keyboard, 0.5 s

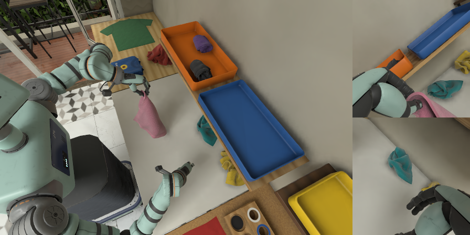R 39 794 180, -10 98 14, 80 0 60, 44, tips 12 11 105, 18 68 106, 3 68 106. L -124 531 422, 25 96 -8, -90 21 -38, 0, tips 15 -36 103, 15 -49 106, 4 -42 103. Base. Camera 1696, 1 86 51, 100 -1 0

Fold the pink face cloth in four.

R> w1 L> a1 w1
